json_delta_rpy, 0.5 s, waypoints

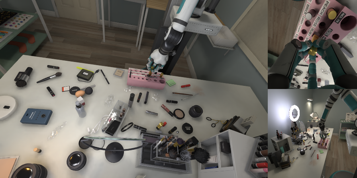R 433 -225 124, -12 -13 -98, 89 -45 -5, 15, tips 0 -13 147, 14 -4 147, 10 14 147, -9 14 147, -13 -4 146. Base. Camera 1022 -392 661, -60 8 -80, -5 99 14

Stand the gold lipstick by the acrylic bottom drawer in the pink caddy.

{"arm": {"position": {"x": -0.8, "y": -1.2, "z": -10.6}, "rotation": {"roll": 0.2, "pitch": -1.7, "yaw": 0.0}, "grip": 0.00, "thumb": {"thumb_x": 0.0, "thumb_y": 9.3, "thumb_z": -5.1}, "index": {"index_x": -13.1, "index_y": 6.0, "index_z": -8.0}, "middle": {"middle_x": -6.2, "middle_y": -11.9, "middle_z": -7.0}, "ring": {"ring_x": 8.8, "ring_y": -10.3, "ring_z": -7.1}, "little": {"little_x": 7.5, "little_y": 2.1, "little_z": -4.2}}, "base": {"forward": -0.1, "left": -0.3, "turn_left": 0.0}}
